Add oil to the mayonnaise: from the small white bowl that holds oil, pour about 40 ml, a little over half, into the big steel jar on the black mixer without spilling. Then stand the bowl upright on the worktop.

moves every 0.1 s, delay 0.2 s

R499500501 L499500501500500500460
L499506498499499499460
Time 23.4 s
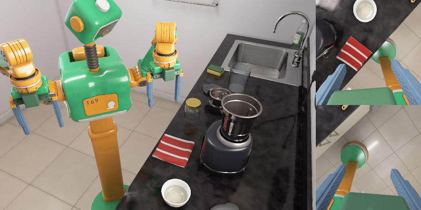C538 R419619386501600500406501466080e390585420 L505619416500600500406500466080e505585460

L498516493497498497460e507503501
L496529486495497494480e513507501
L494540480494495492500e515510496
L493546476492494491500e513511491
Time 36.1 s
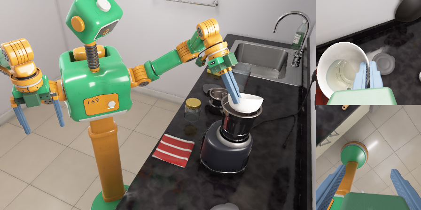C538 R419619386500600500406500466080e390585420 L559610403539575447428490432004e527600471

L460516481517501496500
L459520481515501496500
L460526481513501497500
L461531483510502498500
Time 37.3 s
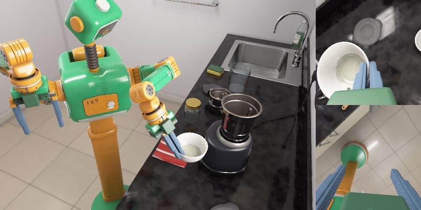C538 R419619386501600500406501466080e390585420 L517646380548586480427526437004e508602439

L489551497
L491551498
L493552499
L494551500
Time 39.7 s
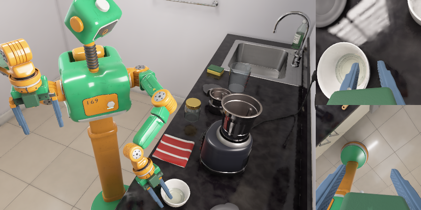C538 R419619386501600500406501466080e390585420 L508700376547586479425526439032e505628428

L480461512501500499523
L481462512
L487473509
L494488504
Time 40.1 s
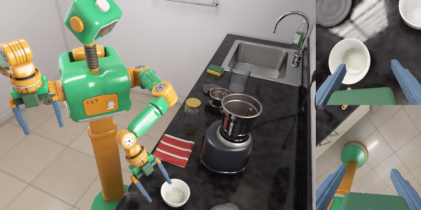C538 R419619386501600500406501466080e390585420 L501686379546586478425525438080e505619430

hold
hold
hold
hold
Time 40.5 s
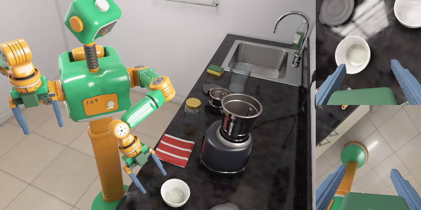C538 R418619386501600500406501466080e390585420 L498679381546586479425525438080e504616430

hold
L502499503
hold
hold
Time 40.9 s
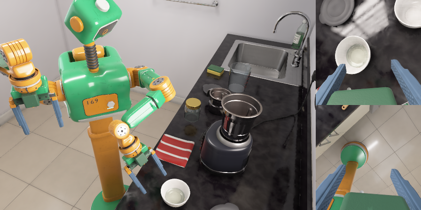C538 R419619386501600500406501466080e390585420 L498679381547586479426525438080e504616430

hold
hold
hold
hold
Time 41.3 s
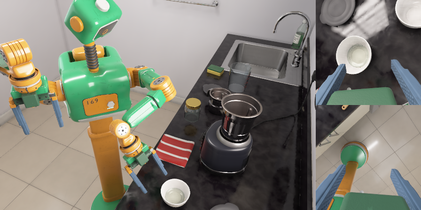C538 R419619386501600500406501466080e390585420 L498679382546586479426525438080e504615431

hold
hold
hold
hold
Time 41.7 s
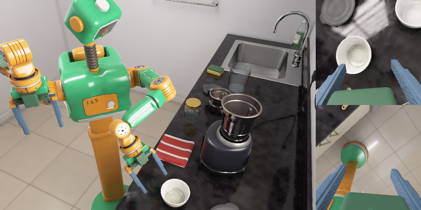C538 R419619386501600500406501466080e390585420 L498679382547586479426525438080e504615431

hold
hold
hold
hold
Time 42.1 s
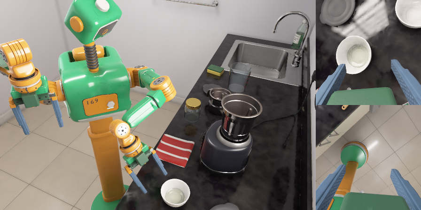C538 R419619386501600500406501466080e390585420 L498679382547586479426525438080e504615431

hold
hold
hold
hold
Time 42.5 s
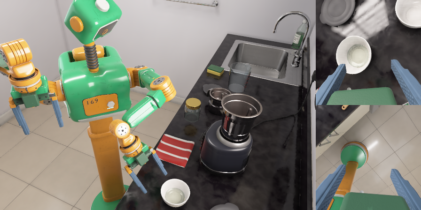C538 R419619386501600500406501466080e390585420 L498679382547586479426525438080e504615431

hold
hold
hold
hold
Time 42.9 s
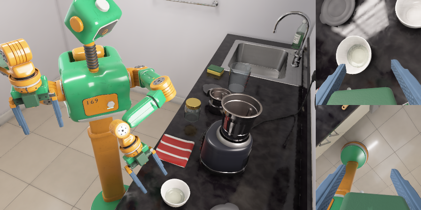C538 R419619386501600500406501466080e390585420 L498679382547586479426525438080e504615431

hold
hold
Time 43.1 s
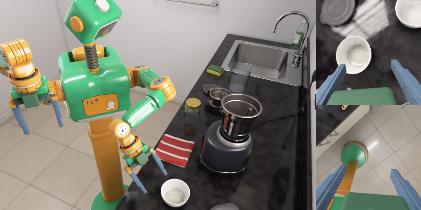C538 R419619386501600500406501466080e390585420 L498679382547586479426525438080e504615431

hold
hold
hold
hold
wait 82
done
